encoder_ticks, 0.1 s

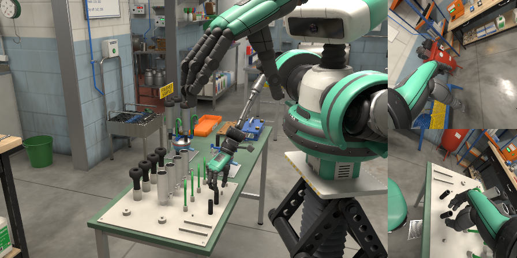R joints 46 97 -104 121 9 -4 51, 244 -342 82, -2 0 -100, 84 55 -2, 28, tips 15 25 125, 24 68 126, 6 68 126, -10 40 66, -21 39 59. L joints 15 114 20 89 112 -87 7, 382 458 669, 0 1 -100, -100 0 0, 96, tips 15 12 123, 21 -106 124, 4 -106 125, -13 -107 122, -28 -104 102. Torso joints 385. Base. Camera 486 902 780, -11 -94 -34, -99 11 -1
2573,3157,865,3421,2154,1998,2633,28,15,25,125,24,68,126,6,68,126,-10,40,66,-21,39,59,2223,3343,2278,3057,3321,1061,2123,96,15,12,123,21,-106,124,4,-106,125,-13,-107,122,-28,-104,102,385,0,0,2048

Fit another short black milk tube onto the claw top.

2576,3156,863,3420,2153,1997,2635,28,15,25,125,24,68,126,6,69,126,-10,40,66,-21,39,59,2224,3343,2278,3057,3321,1061,2123,96,15,12,123,21,-106,124,4,-106,125,-13,-107,122,-28,-104,102,385,0,0,2048
